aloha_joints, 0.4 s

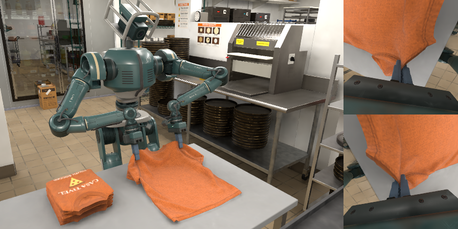R joints 37 41 -76 130 -154 93 169, 330 -121 68, 33 0 -94, 94 1 33, 3. L joints 85 35 -127 131 38 -70 24, 325 132 66, 33 0 -95, -95 -1 -33, 3. Torso joints 464. Base. Camera 1380 -637 675, -79 53 -32, 55 83 2
[1.480, 0.603, -2.221, 2.287, 0.670, -1.230, 0.415, 0.02, 0.650, 0.709, -1.334, 2.268, -2.679, 1.626, 2.958, 0.02, 0.464, 0.000, 0.000, 0.000]

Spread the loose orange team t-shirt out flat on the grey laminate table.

[1.444, 0.597, -2.231, 2.297, 0.648, -1.239, 0.436, 0.00, 0.617, 0.713, -1.352, 2.281, -2.699, 1.628, 2.973, 0.00, 0.464, 0.000, 0.000, 0.000]
